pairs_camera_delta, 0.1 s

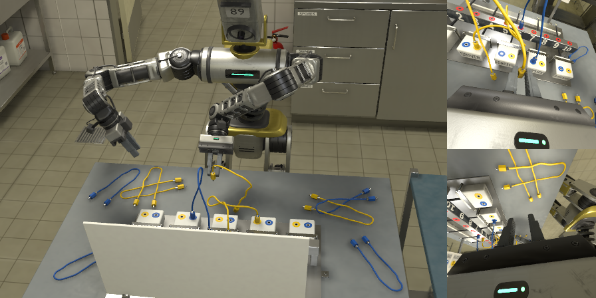R -286 3 1834, 51 69 51, -3 -58 82, 28. L -32 75 1816, -10 92 -37, -99 -7 10, 15. Base. Camera 1240, -4 -82 -57

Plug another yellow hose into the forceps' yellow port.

R: position x=+0 y=+0 z=+0 | L: position x=+21 y=+39 z=-1 rotation rx=-0.7 ry=+1.1 rz=-0.7 grip=-15 | base forward=+0 left=+0 turn_left=+0.0
